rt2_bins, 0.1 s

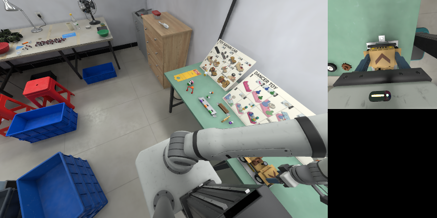R -234 -418 82, 0 -1 -100, 0 100 -1, 71. Base. Camera -12 120 757, 51 -24 -83, -42 -91 0

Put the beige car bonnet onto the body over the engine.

0 128 128 128 128 128 128 113 128 128 128
